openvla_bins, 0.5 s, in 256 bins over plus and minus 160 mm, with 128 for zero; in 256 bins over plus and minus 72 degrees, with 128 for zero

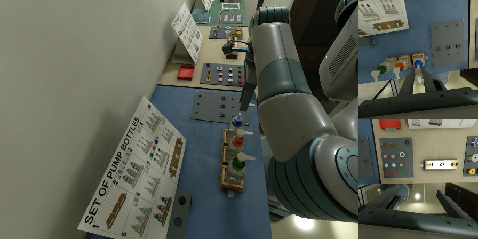R 438 -574 943, 7 64 76, 36 -73 58, 128. L 225 -53 585, 7 64 76, 21 -76 62, 25. Base. Camera 662, -7 -64 -77

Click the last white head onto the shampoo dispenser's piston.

128 128 128 128 128 128 255 129 141 144 128 129 129 0 128 128 128
